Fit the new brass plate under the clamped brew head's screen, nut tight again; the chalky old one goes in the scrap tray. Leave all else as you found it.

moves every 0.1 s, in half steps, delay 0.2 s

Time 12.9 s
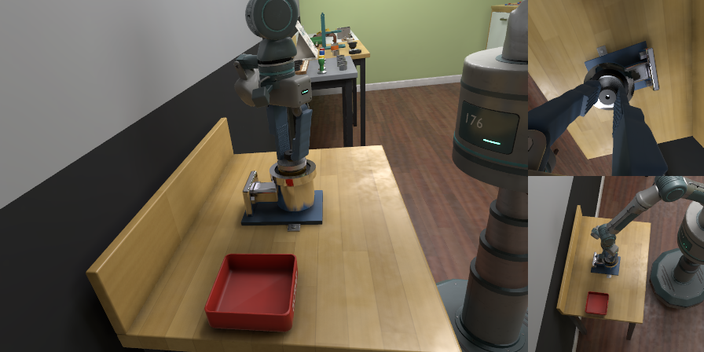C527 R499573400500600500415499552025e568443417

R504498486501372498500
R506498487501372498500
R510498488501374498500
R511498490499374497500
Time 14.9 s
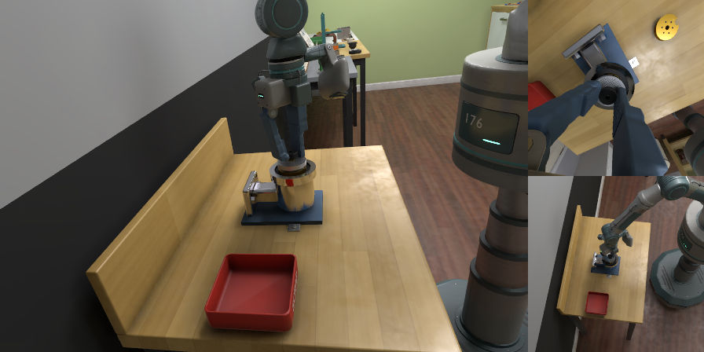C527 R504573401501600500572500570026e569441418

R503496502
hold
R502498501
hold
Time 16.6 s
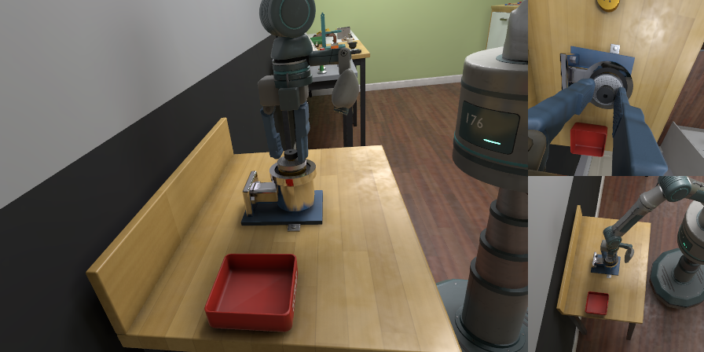C527 R506573397500600500588500452035e570441415

R488496492499626502500
R488498497499626502500
R486498500500626500500
R485498505500626500500
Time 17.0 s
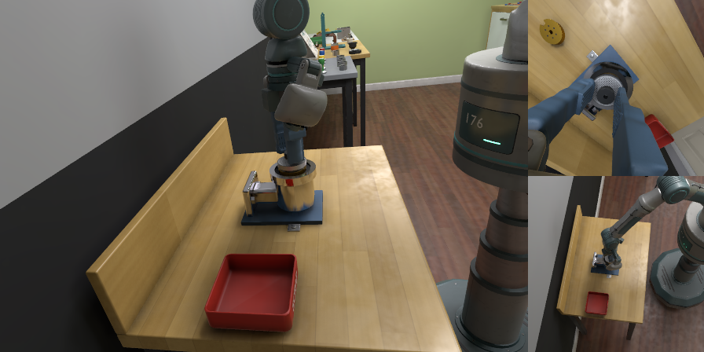C527 R503573395500600500517500401035e569442414

R486498507499626502500
R488496511499626502500
R493496514499626502500
R495498516500626500500
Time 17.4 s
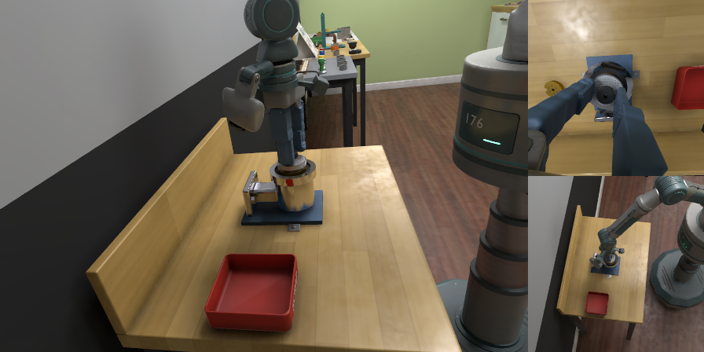C527 R500573395500600500434500425035e567444415

R499498516500626500500
R501498517500626500500
R505496518500626500500
R509498515500624500500
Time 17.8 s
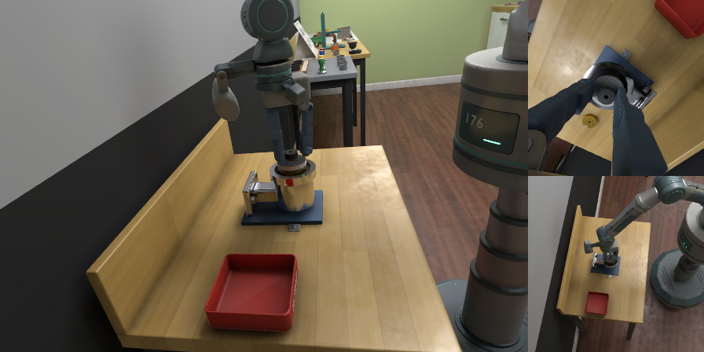C527 R498573399500600500400500505035e567444417

R511498509500602500500
R512498503500574500466
R507496500502540501500
R506496499502516501500
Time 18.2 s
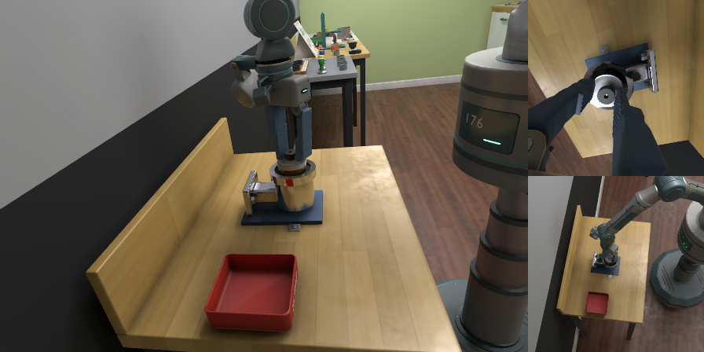C527 R500573401500600499433501574035e568443418

hold
hold
hold
R498496496500452500500
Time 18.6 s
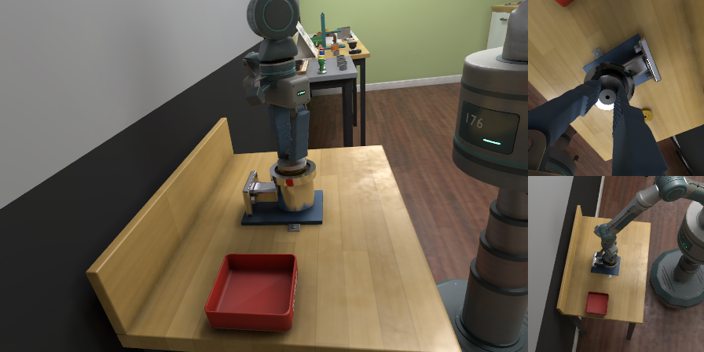C527 R500573401500600500442500582025e568442418

R495496492500404500500
R495496490500378500500
R499496487500376500500
R500496486500374500500
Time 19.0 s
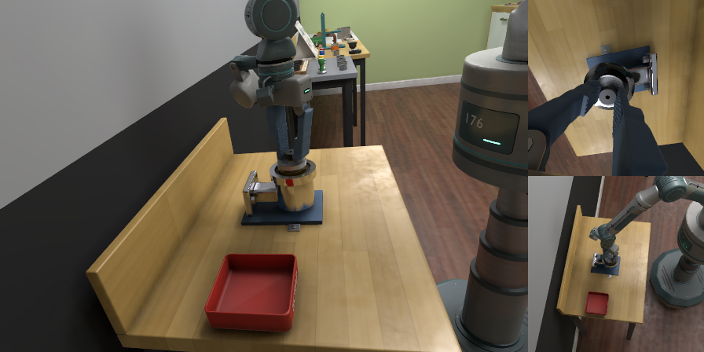C527 R499573400500600500409500541025e568443417

R504496486500374500500
R506496487500374500500
R510496488501374498500
R512496489501372498500
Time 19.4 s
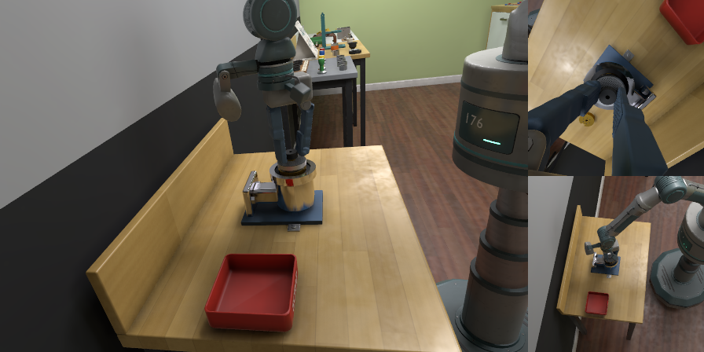C527 R499573397500600500411500455025e568443416

R514496493501372498500
R515496495501374498500
R516496498501374498500
R516496501501374498500
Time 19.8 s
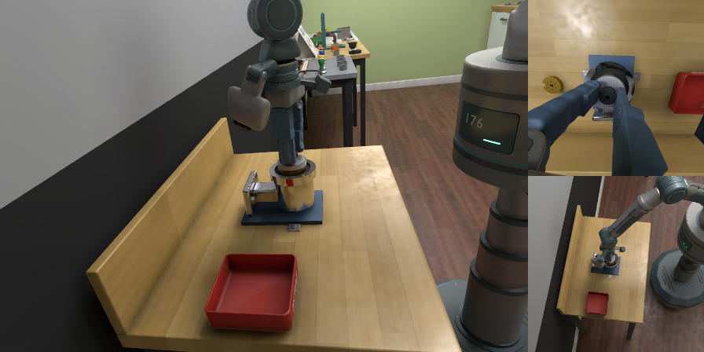C527 R501573395499600500480500402025e569442415

R517496504503374499500
R514496507503374499500
R512496510503372499500
R511496512502372501500
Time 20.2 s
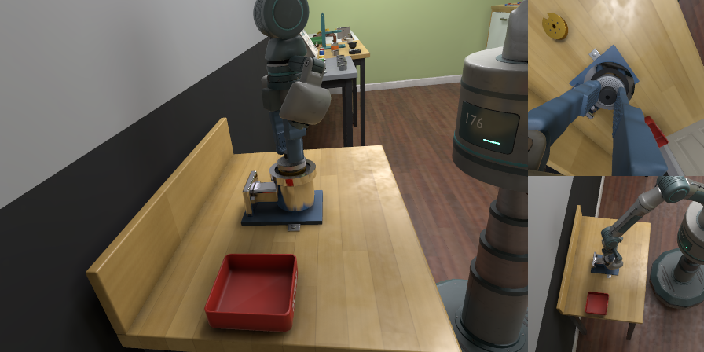C527 R504573396500600499564500423025e570441415

R507496514502374501500
R505496515502374501500
R501496513503374502500
R498496513503372502500
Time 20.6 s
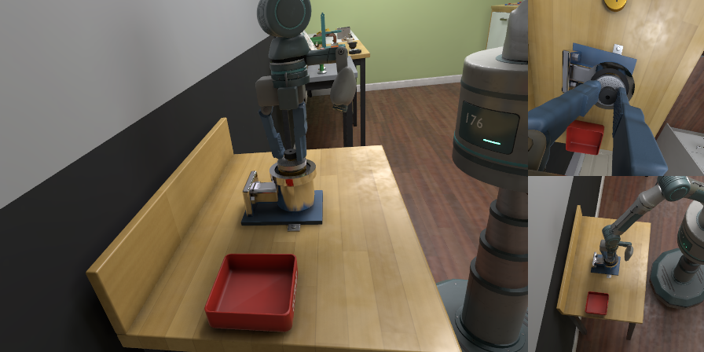C527 R505573399501600499600499502025e570440417

R495496511501376503500
R495496508501398503500
R497496505501426503510
R499496504501458503509
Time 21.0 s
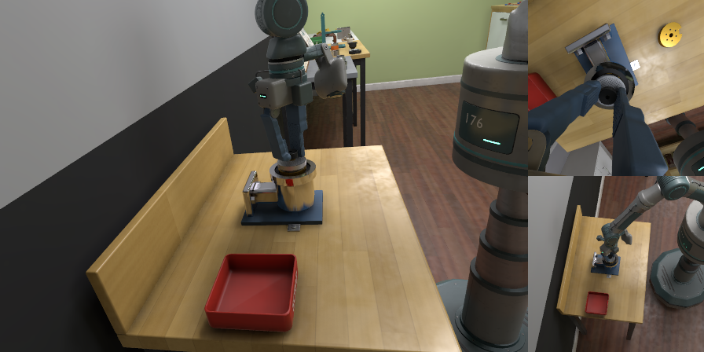C527 R504573401501600500566500575025e570440418

R502496504
hold
hold
hold
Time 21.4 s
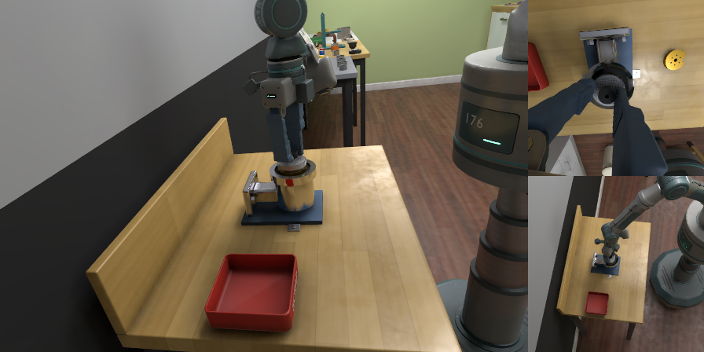C527 R504572402500600500551500586035e570440418

hold
hold
R509498497500548500500
R513498492500596500500
R513498487500622500500
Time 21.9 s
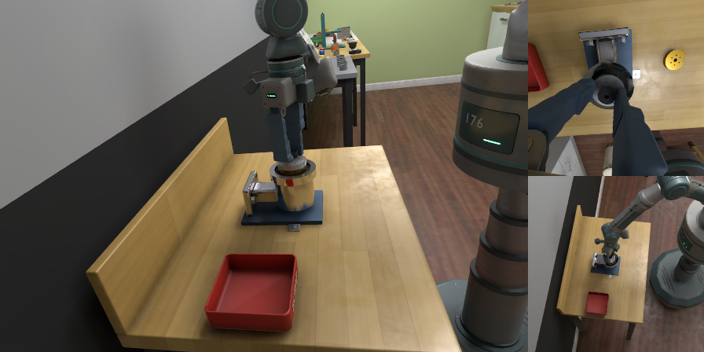C527 R504573401500600500560500580035e570440418

R509498487500624500500
R507498486500626500500
R503496485500626500500
R498496484499626502500
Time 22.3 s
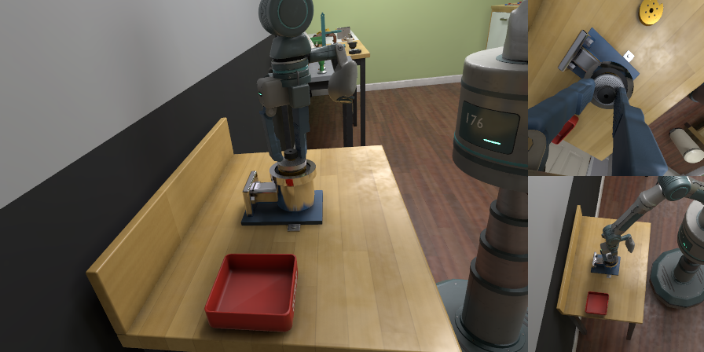C527 R506573399500600501600500506035e571440416

R495498485499628502500
R492498487497628501500
R489498491497626501500
R487496494500626500500
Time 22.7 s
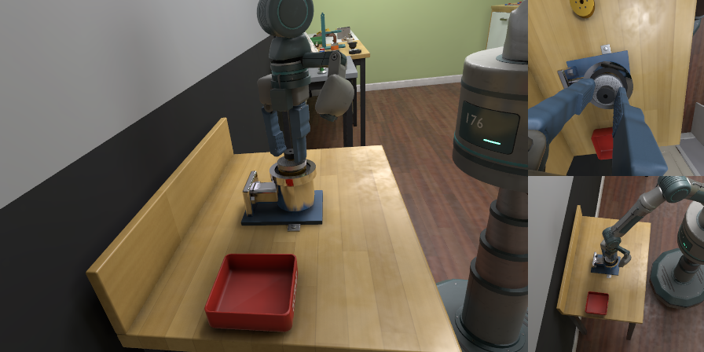C527 R505573395500600501567500425035e570441415

R488498497500626500500
R484498499500626500500
R485498505499628502500
R487496508499628502500
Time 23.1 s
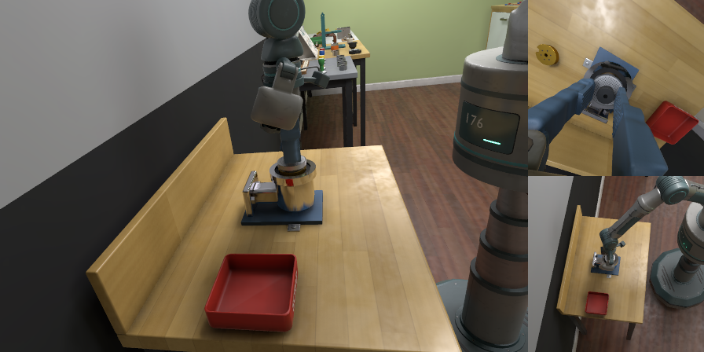C527 R502573395501600500484501401035e568443414

R490496512500626500500
R491498513500626500500
R493498514502626501500
R499498516502626501500
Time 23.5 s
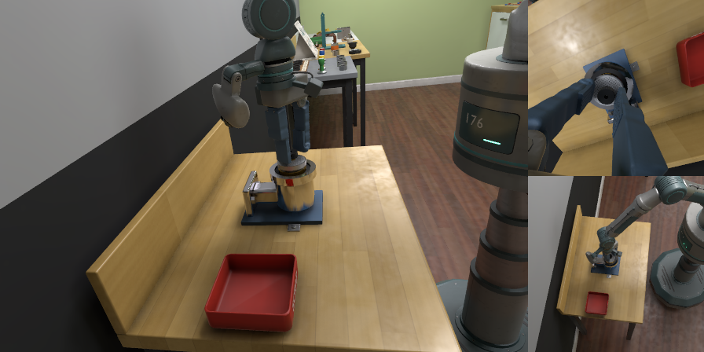C527 R499572397501600500413501451035e567444416

R503498517500626500500
R506498516499626502500
R507496514500622500500
R511496509500602500500
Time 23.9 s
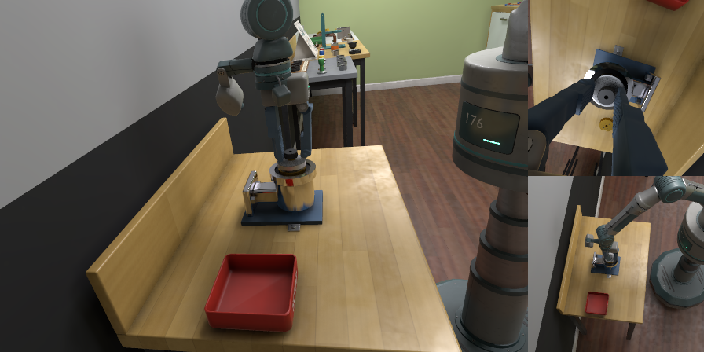C527 R499573400500600499407501537035e567444418

R511498505500576500466
R509498501502542501500
hold
hold
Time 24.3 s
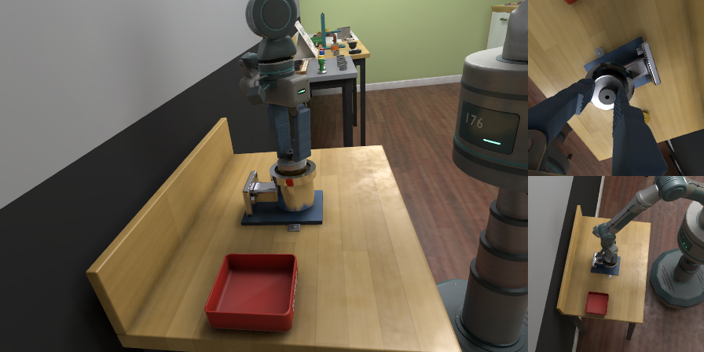C527 R500573401500600499442500581026e568442418

hold
hold
R499498497498452499500
R495496492498406499500
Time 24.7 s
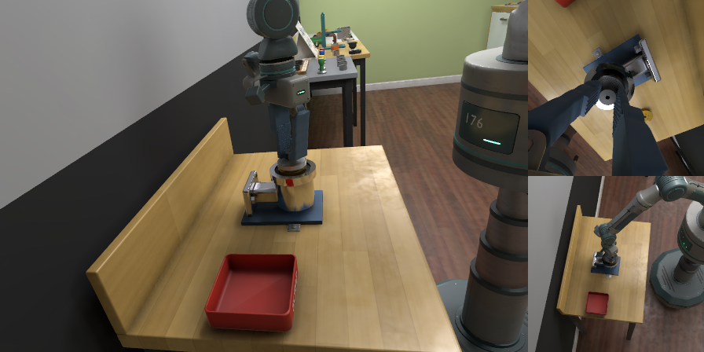C527 R500573401500600500442500582025e568442418

R495496490501378498500
R499496487500376500500
R502496487500374500500
R503496488498374499500
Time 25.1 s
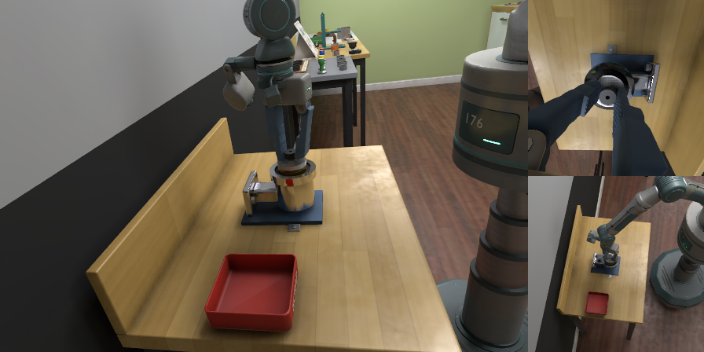C527 R499573399500600500402500520025e567443417

R506496487498372499500
R509496489500372500500
R511496490500374500500
R513496492501374498500
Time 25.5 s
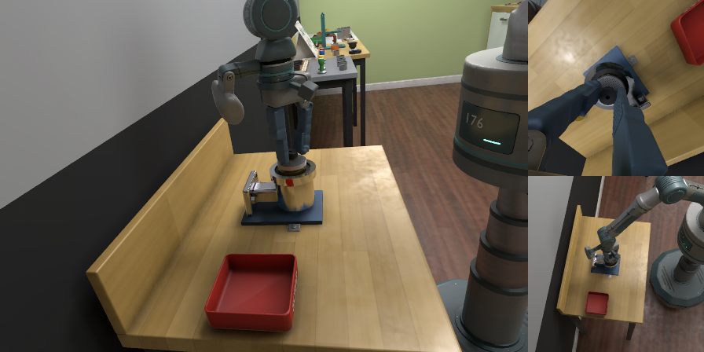C527 R500573396500600500423500436025e568443415

R513496494501374498500
R516496498501374498500
R514496500501374498500
R514496504501372498500
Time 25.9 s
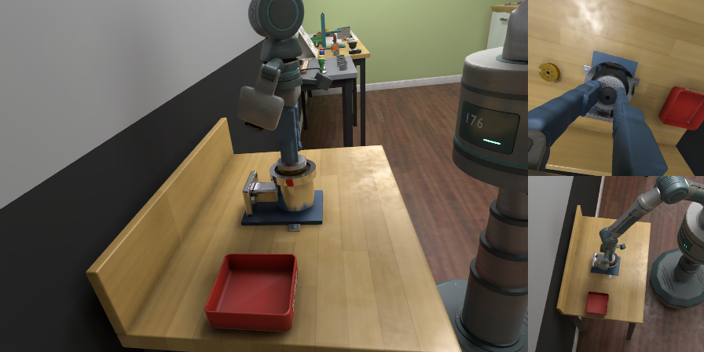C527 R502572395500600500502500400025e569442415

R513496506501372498500
R512496508502374501500
R510496511502374501500
R507496512502372501500
